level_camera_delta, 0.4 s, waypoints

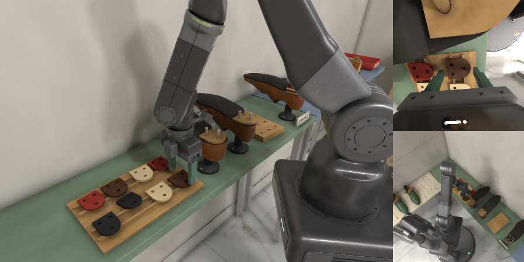R -42 473 584, 0 100 1, 70 0 -72, 72. Camera 519, 0 50 86, 100 0 0

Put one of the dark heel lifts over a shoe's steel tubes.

R502519501500500500500
